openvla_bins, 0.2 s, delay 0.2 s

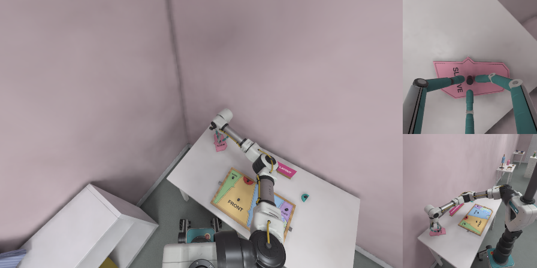R 148 49 1204, 1 55 83, 41 -76 50, 26, tips 0 -19 199, 17 9 199, -17 10 199. Base. Camera 1062, 0 -56 -83

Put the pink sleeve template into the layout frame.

128 128 128 128 128 128 30 128 127 128 129 128 128 128 128 128 128 128 128
